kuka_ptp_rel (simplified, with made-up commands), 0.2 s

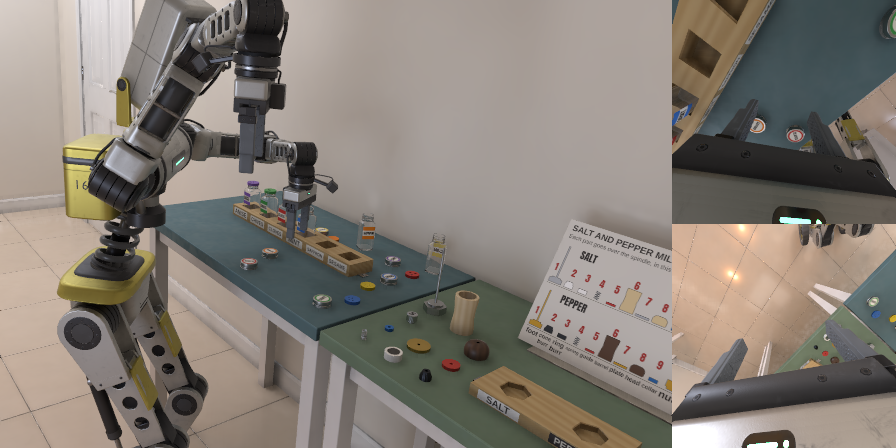R joints 151 -9 107 75 31 102 117, 331 -440 441, 0 0 -100, 0 100 0, 110. L joints 78 46 -74 116 -94 100 46, 390 167 116, 0 0 -100, -39 -92 0, 70. Torso joints 422. Base. Camera 441 -1345 644, 3 95 -32, 100 0 10

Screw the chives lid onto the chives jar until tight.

L: PTP_REL {A1 0.13, A2 -11.06, A3 -1.96, A4 -8.38, A5 -2.72, A6 -0.15, A7 6.06}
